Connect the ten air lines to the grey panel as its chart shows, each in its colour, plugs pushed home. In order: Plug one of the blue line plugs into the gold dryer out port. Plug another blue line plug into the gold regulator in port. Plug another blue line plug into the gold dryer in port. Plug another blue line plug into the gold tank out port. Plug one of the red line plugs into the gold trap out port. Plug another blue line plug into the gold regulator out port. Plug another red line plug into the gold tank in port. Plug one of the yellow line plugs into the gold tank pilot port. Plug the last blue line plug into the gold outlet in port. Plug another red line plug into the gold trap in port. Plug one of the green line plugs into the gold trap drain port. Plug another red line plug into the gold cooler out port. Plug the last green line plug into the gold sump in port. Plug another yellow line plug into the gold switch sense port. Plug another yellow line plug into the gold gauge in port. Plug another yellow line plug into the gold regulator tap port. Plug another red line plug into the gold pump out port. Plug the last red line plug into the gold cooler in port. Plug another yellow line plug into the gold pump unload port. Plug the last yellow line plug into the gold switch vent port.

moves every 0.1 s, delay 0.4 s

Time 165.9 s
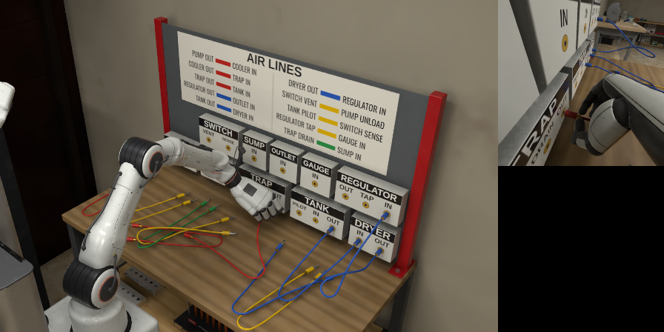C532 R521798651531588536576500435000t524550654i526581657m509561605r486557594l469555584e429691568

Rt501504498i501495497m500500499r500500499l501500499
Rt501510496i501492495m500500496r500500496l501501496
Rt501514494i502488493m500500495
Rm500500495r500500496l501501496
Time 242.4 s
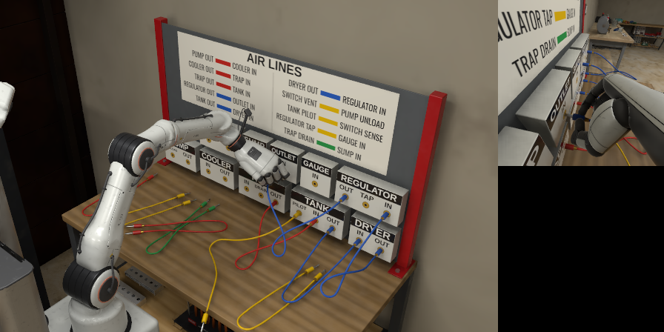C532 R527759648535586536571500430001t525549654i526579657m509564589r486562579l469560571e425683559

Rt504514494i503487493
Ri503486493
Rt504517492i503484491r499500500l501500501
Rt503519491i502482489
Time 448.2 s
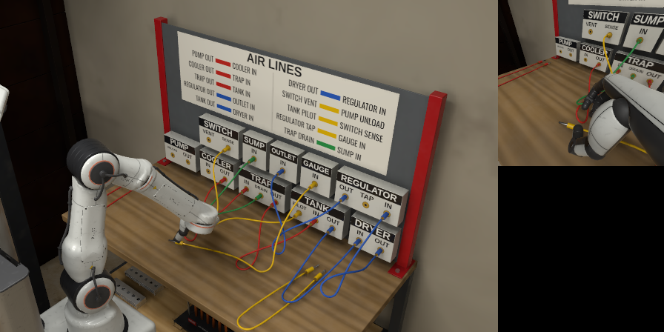C532 R444794615453585522534495594023t524536655i524597656m509562605r486558594l469556584e412668525

R500499500500500500500
hold
hold
R500500499
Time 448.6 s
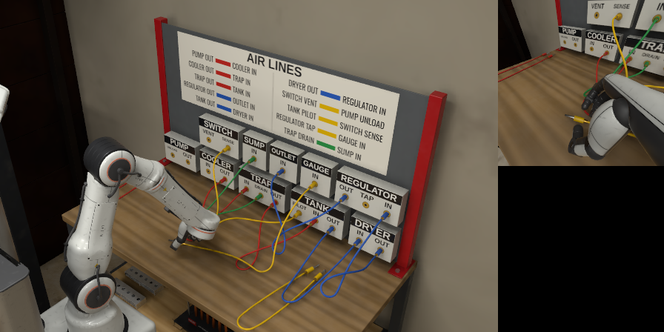C532 R442802615448584517533501594023t524536655i524597656m509562605r486558594l469556584e418670530

hold
R500503502500501500500t500505500i500495500
R501510508500503500500
R501515510501504500500t501505500i501495500
R500517507501503500500i501497500
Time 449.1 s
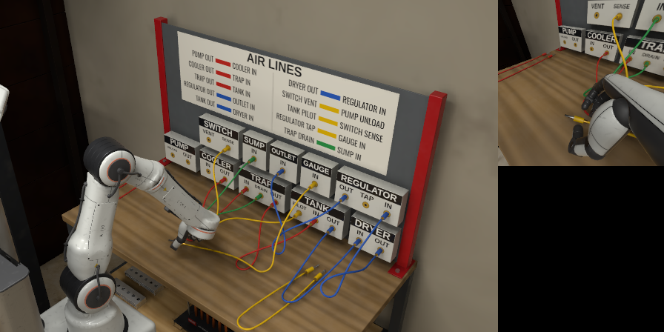C532 R442802616448584517533501595023t524536655i524597656m509562605r486558594l469556584e418670530

R500516502500502500500
R500515500t500501500i500498500
R500510499t500499499i500497499r500500499
R499505499t500505498i500493498m500500497r500500497l501500498
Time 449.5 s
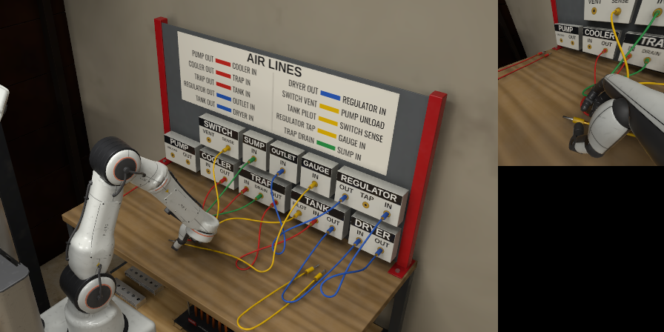C532 R442807619449584519536501593015t524541655i525593656m509562605r486558594l469556584e420672533

Rt500501500i499500501m500500501r500499500l501499500
Rt500505499i500496500m500500498r500500498l501500499
Rt500498501i499502502m500500502r500500502l500500502
Rt500503501i499503502
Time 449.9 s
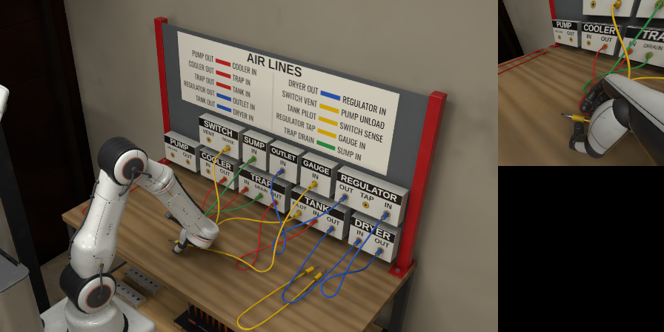C532 R442811620449584520537500593013t525542654i526590655m509562605r486558593l469556584e424674537

Rt500503501
R499503497
Rt500504500
Ri499502502
Rt500503500
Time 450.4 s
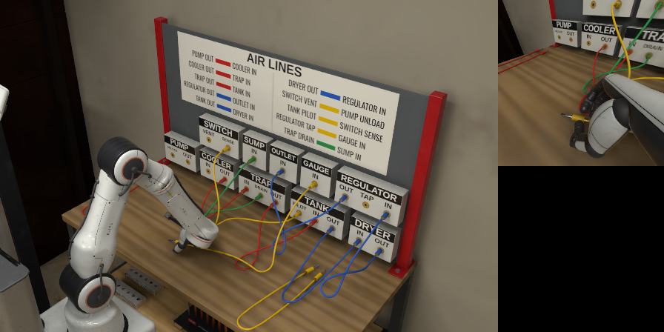C532 R442811620449584520537500593010t525544654i525589654m509561605r486557594l470556584e424674537

Ri499502502
Rt500502500
Rt500502500
Rt500502500
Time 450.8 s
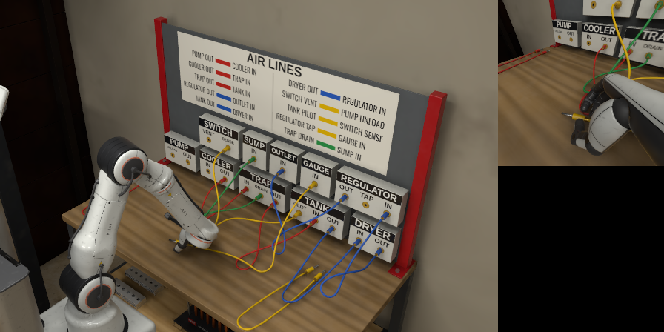C532 R442811620449584521537500593005t525550654i525590655m509561605r486557594l470556585e424674537

Rt500502500
Rt500502500
Rt500502500
Rt499502500
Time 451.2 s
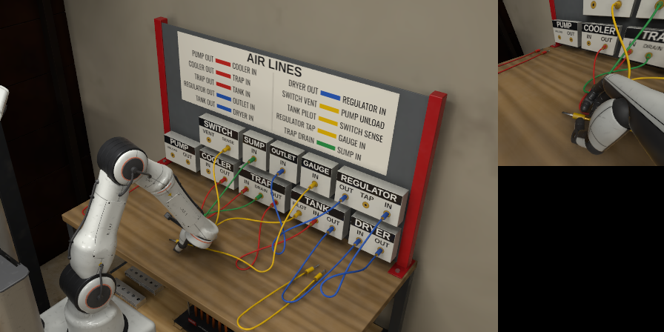C532 R442811620449584520537500593003t525552655i525590655m509561605r486557594l470556585e424674537

Rt499502500
Rt500502500
Rt500502500
Rt500502500
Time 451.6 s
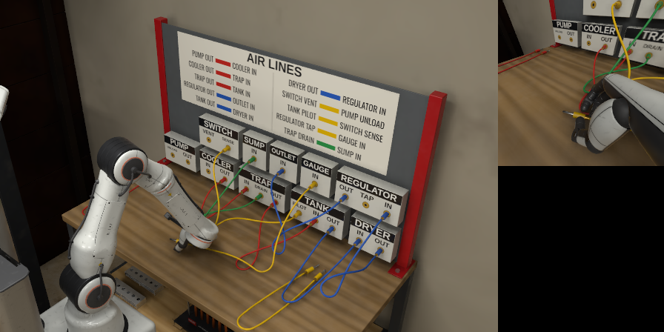C532 R442811620449584520537500593001t525554655i525590655m509561605r486557594l470556585e424674537

Rt500502500
Rt500503500
hold
Rt500499500
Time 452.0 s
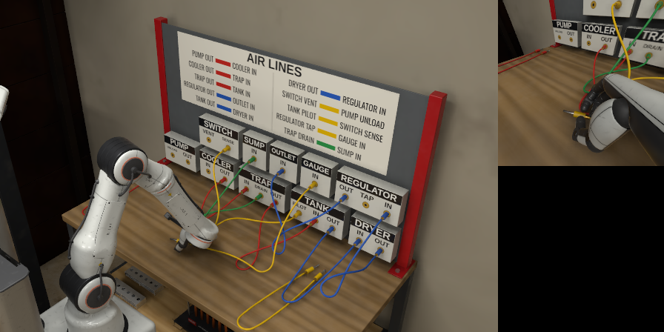C532 R442811620449584520537500593000t524556655i525590655m509561605r486557594l470556585e424674537

Rt501503497i500497500m500500498r500500498l500500498
Rt502509494i501492498m500500495r500500496l501500496
Rt502513493i502487496r500500496
Rm500500495r500500496l501501496
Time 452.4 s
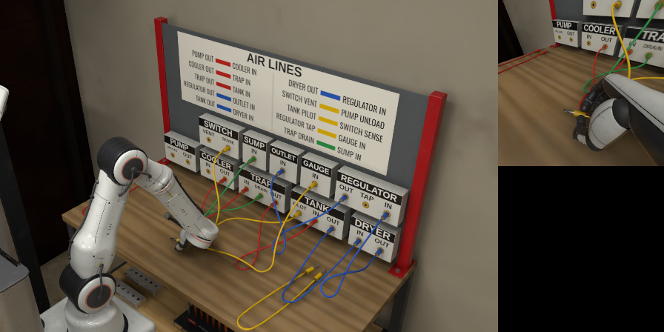C532 R442811620449584520537500593000t524558655i525590655m509561605r486557594l470556585e424674537

Ri501488496m500500496r500500496l501501496
Rt501512493m500500496r500500496
Rm500500496r499501496l500501497
Rm500500496r499501496l500501497
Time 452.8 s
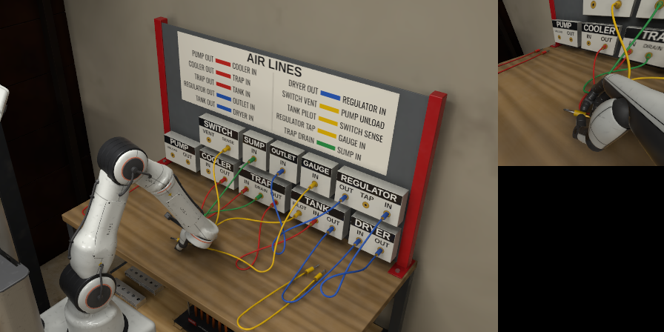C532 R442811620449584520537500593000t525559653i526589654m509562601r486557591l470556582e424674537

Rm500500496r499501496l500501497
R500499497500500500500m500500496r500501496l500501497
R502491496501501498500
R506480496503503496500i502488495m500501497r500502498l500501498
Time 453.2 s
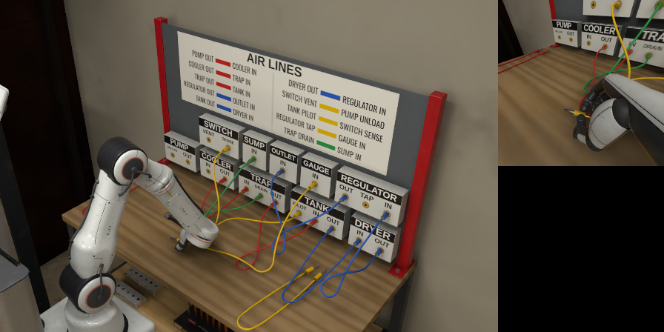C532 R442811620449584520537500593000t525559654i525589655m509562596r486557586l470557577e424674537

R511468496504504494500t501509495i501491497m500502498r500502498
R517462495504506493500t501507497i501493498
R523460495504509491500t501508496i501492497r499502499
R527462495504512491500t501510495i502490496
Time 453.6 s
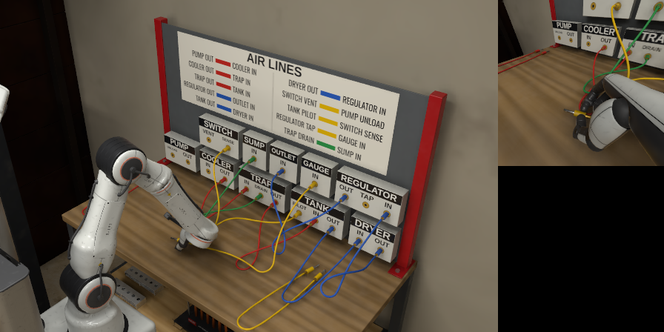C532 R442811619450584521537499593000t525559654i525589655m509562591r486558581l469559574e422673535

R532463495503514491500t502512493i502489495
R537464494502517492500t502513492i502488494
R541465493502519492500
R544467492501520493500t502514492
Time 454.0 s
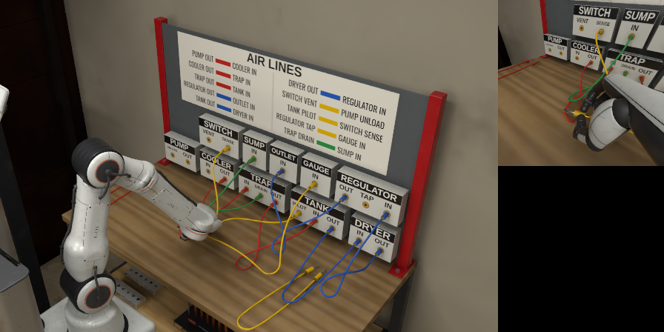C532 R451795618463587531546488588000t525559654i525588656m509564589r486560579l469559572e410668524

R547468491501522494500
R549470490501524496500
R549474488500524497500
R552475487500525498500
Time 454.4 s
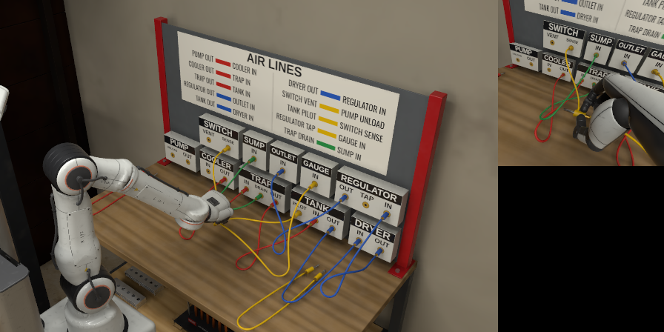C532 R468780616483589542564478574000t525559654i525588656m509564589r485561579l469559572e398666514

R552478485500525500500
R553480482499526502500
R554481480499526503500
R555481479500526503500
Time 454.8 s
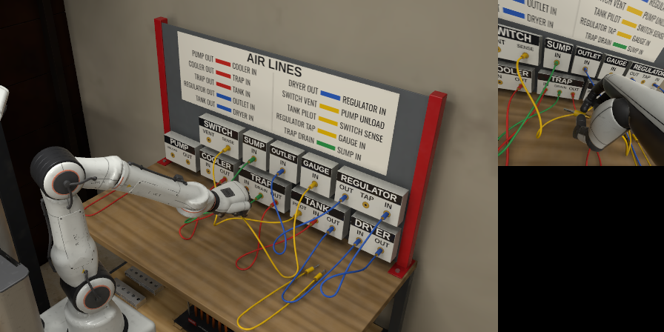C532 R487768613500589545582474551000t525559654i525588656m509564589r485561579l469559572e393666510

R555484478500526504500
R555487477500527504500
R555491477501526505500
R556494478502526505500
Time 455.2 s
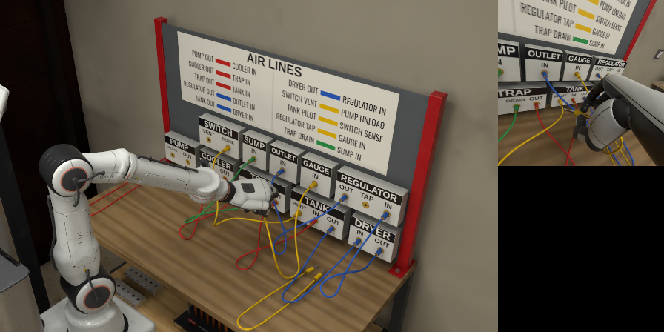C532 R513760605516590541596477514000t525559654i525588656m509564589r485561579l469559572e398666514

R555497479502525505500
R555498480502523504500
R553500483503520503500
R550502487503518502500
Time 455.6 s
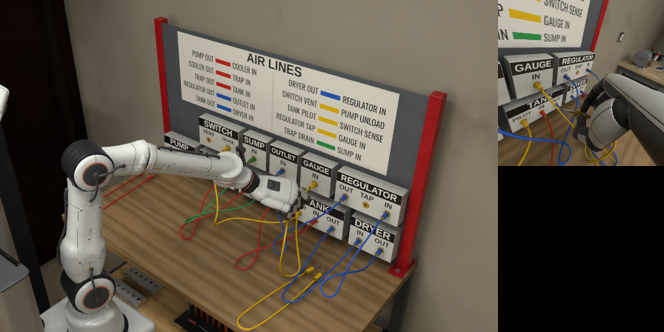C532 R537755595523591535596485476000t525559654i525588656m509564589r485561579l469559572e409667521

R548504493503515501500
R544506502504511500500
R539508512504508500500
R529507518503505499500
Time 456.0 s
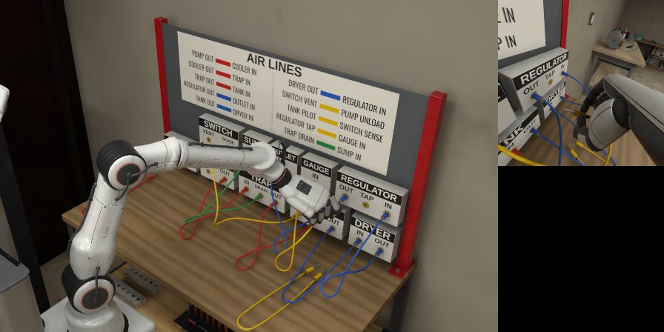C532 R561754587526591531584495445000t525559654i525588656m509564589r485561579l469559572e427673530

R518505519501501497500
R509502513
R503500506
R500499501501500499500
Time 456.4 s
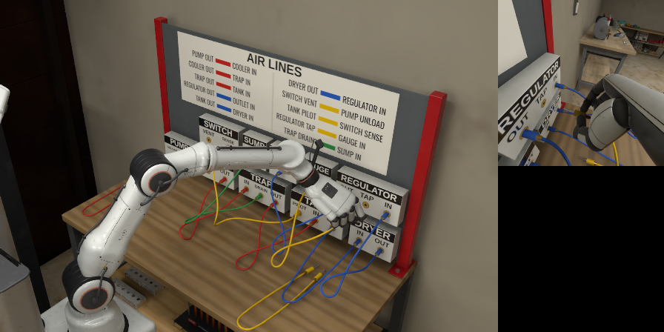C532 R578757587528591532574501432000t525559654i525588656m509564589r485561579l469559572e444684538

Rt501509495i502491496
Rt500505497i501495498m500501499
hold
hold
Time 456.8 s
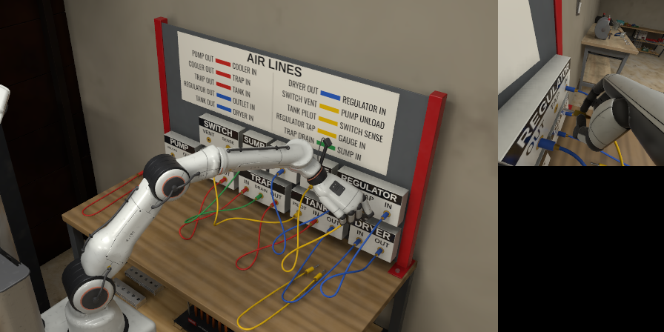C532 R585759593530590532572500431000t525559654i525588656m509564589r485561579l469559572e449690542

R501500502501499499500
R503500504503498497500
R504500504504497496500
R503499504505496496500t501507496i501493497m500499501
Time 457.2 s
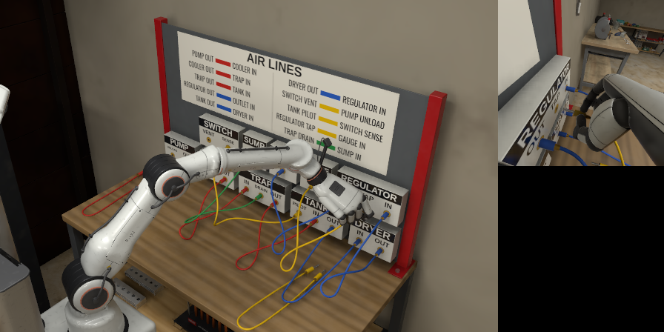C532 R585759594531589533572501431000t525559654i525588656m509564588r485561579l469559572e449689542

R503498505503497497500t501506497i501494498
R503499505t500508496i501493497
Rt500506497i501495498
R500498502t501507496i501493497
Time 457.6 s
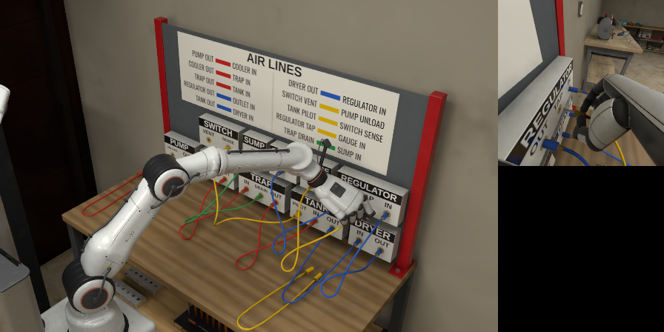C532 R587759595533587537574501433000t525559654i525588656m509565588r485561579l469559572e449689541

Rt502508496i501492497
Rt503510495i502490496
Rt503511494i502489495
Rt503513493i502488494
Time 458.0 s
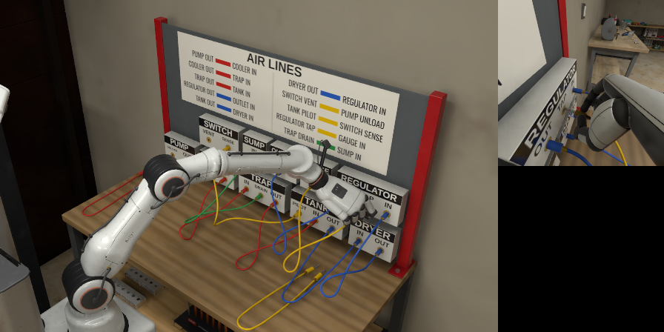C532 R589759597534585540576501435000t524560654i525588656m509564589r485561579l469559572e449689541

R499498501i502487494
R497498499
R495498496501499499500
R496498495501493499500t503512494i502488495
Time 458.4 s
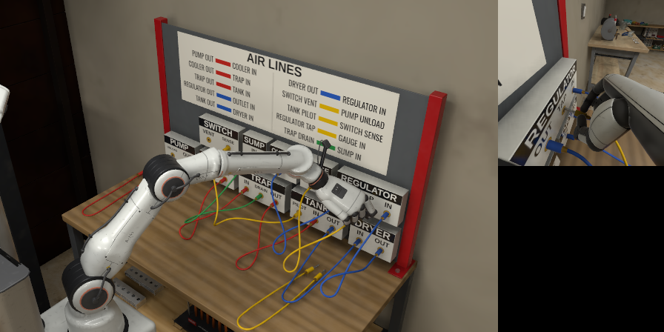C532 R589759597534585540576501434000t524560654i525588656m509564589r485561579l469559572e449689541

R498499495501486499500t502508496i501493497m500501499
R500498497501489500500i501492497
R501498500t502510495i502491496
R502499503t502509495
